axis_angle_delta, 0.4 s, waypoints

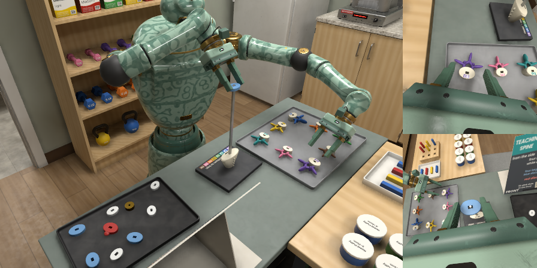R 550 20 1096, 64 25 -73, 37 -93 0, 45. L 670 317 836, 7 -68 -73, -100 -10 -1, 65. Base. Camera 1271 -403 1503, -75 32 -58, 40 92 -1

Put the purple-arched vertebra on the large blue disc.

right position: 0.0 0.0 -7.5; rotation: -0.23 0.97 -0.04 0.2; gripper: 3.5
left position: 0.1 -0.9 -4.0; rotation: 0.06 0.05 -1.00 2.9
base: 0.0 0.0 0.0
